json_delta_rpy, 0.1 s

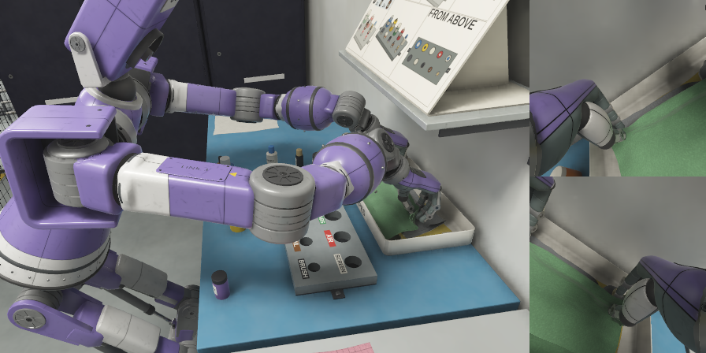R 708 -82 51, 10 0 -99, 99 -1 10, 0, tips 17 38 123, 22 51 125, 4 46 125, -13 47 122. L 729 100 53, 11 1 -99, -99 1 -11, 0, tips 14 -38 124, 17 -51 125, 4 -49 124, -12 -47 122. Base. Camera 325 -736 597, 6 85 -52, 99 -12 -8

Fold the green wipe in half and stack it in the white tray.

{"right": {"position": {"x": 4.3, "y": -0.2, "z": -2.1}}, "left": {"position": {"x": 4.4, "y": 0.0, "z": -2.9}, "grip": 0.01}}
